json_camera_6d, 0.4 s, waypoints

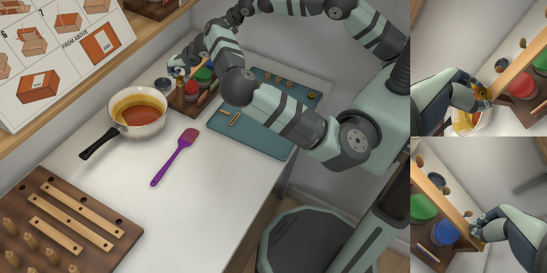R 45 -348 1395, -3 65 76, -85 -41 31, 0, tips 13 37 104, 20 41 105, 6 40 104, -8 36 47. L -84 -193 1249, -4 66 75, 86 41 -31, 18, tips 10 -18 105, 15 -61 106, 5 -37 61, -8 -35 54. Base. Camera 971, 3 -65 -76
{"right": {"position": [0.045, -0.348, 1.395], "rotation": [-0.518, 0.642, -0.566, -0.855, -0.415, 0.312], "gripper": 0.000, "thumb": [0.013, 0.037, 0.104], "index": [0.020, 0.041, 0.105], "middle": [0.006, 0.040, 0.104], "ring": [-0.008, 0.036, 0.047]}, "left": {"position": [-0.084, -0.193, 1.249], "rotation": [0.511, -0.631, 0.584, 0.859, 0.405, -0.314], "gripper": 0.018, "thumb": [0.010, -0.018, 0.105], "index": [0.015, -0.061, 0.106], "middle": [0.005, -0.037, 0.061], "ring": [-0.008, -0.035, 0.054]}, "base": [0.000, 0.000, 0.000]}

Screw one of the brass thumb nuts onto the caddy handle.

{"right": {"position": [0.046, -0.343, 1.399], "rotation": [-0.514, 0.641, -0.570, -0.857, -0.406, 0.316], "gripper": 0.000, "thumb": [0.014, 0.049, 0.099], "index": [0.018, 0.035, 0.103], "middle": [0.005, 0.036, 0.102], "ring": [-0.008, 0.036, 0.047]}, "left": {"position": [-0.085, -0.193, 1.250], "rotation": [0.512, -0.635, 0.579, 0.858, 0.406, -0.313], "gripper": 0.009, "thumb": [0.013, -0.025, 0.105], "index": [0.013, -0.058, 0.105], "middle": [0.005, -0.036, 0.063], "ring": [-0.008, -0.035, 0.055]}, "base": [0.000, 0.001, 0.001]}
